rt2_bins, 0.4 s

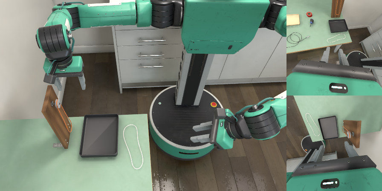R 480 -565 372, 0 -1 -100, 9 -100 1, 70. L 626 -143 324, -19 -67 -71, -96 27 1, 30. Camera 997 -299 1021, -60 -2 -80, -3 100 0

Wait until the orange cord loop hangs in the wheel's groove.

0 125 150 136 128 128 128 92 128 128 128 128 128 128 185
